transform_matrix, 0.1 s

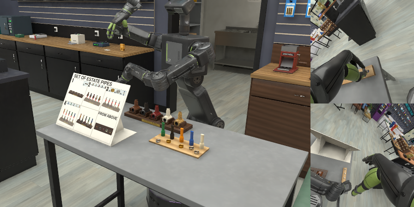R 408 -125 448, 0 0 -100, 100 0 0, 96, tips 15 -12 123, 21 106 124, 4 106 125, -13 107 122, -28 104 102. L 387 -207 54, 0 0 -100, -58 82 -1, 0, tips 15 -36 124, 16 -56 125, 6 -44 69, -10 -40 61, -22 -40 56. Base. Camera 1185 1418 642, -52 -78 -34, -83 55 1
right matrix: 0.000 1.000 -0.002 0.408 1.000 0.000 0.000 -0.125 0.000 -0.002 -1.000 0.448; gripper: 0.096; thumb: 0.015 -0.012 0.123; index: 0.021 0.106 0.124; middle: 0.004 0.106 0.125; ring: -0.013 0.107 0.122; little: -0.028 0.104 0.102
left matrix: -0.816 -0.578 0.003 0.387 -0.578 0.816 -0.004 -0.207 0.000 -0.005 -1.000 0.054; gripper: 0.000; thumb: 0.015 -0.036 0.124; index: 0.016 -0.056 0.125; middle: 0.006 -0.044 0.069; ring: -0.010 -0.040 0.061; little: -0.022 -0.040 0.056
base: 0.000 0.000 0.000

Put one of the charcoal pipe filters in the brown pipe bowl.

right matrix: 0.000 1.000 -0.002 0.408 1.000 0.000 -0.001 -0.125 -0.001 -0.002 -1.000 0.448
left matrix: -0.836 -0.549 0.002 0.388 -0.549 0.836 -0.003 -0.188 0.000 -0.004 -1.000 0.080; thumb: 0.015 -0.040 0.124; index: 0.016 -0.053 0.124; little: -0.021 -0.040 0.055
